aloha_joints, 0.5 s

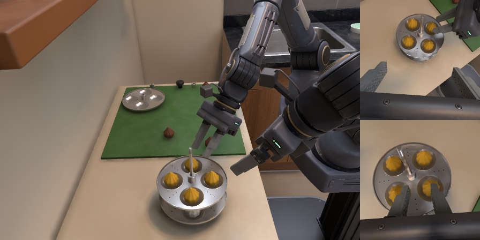R joints -45 49 6 89 -57 27 53, 479 216 158, 50 38 -78, 61 -79 0, 35. L joints 20 -8 -12 102 17 66 -82, 381 370 283, 44 -37 -82, -64 -77 0, 110. Torso joints 534. Base. Camera 496 783 659, 5 -81 -58, -100 -2 -6
[0.355, -0.133, -0.212, 1.774, 0.293, 1.153, -1.423, 1.00, -0.778, 0.863, 0.105, 1.559, -0.995, 0.471, 0.925, 0.32, 0.534, 0.000, 0.000, 0.000]

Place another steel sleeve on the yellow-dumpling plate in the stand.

[0.355, -0.131, -0.213, 1.772, 0.294, 1.154, -1.424, 1.00, -0.754, 0.646, -0.096, 1.886, -1.113, 0.287, 1.066, 0.33, 0.534, 0.000, 0.000, 0.000]
